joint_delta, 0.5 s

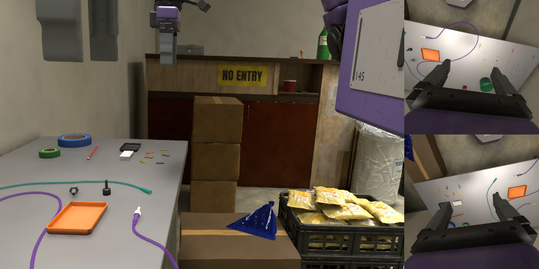R joints 160 4 -3 95 19 -76 18, 512 -288 305, 0 0 -100, 0 100 0, 94. L joints 157 2 3 90 19 -80 26, 530 241 316, 0 0 -100, 0 100 0, 94. Torso joints 735. Camera 420 551 309, 0 -97 -23, -100 -1 3

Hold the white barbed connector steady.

R489502521503485515464493 L477483497486529485557493
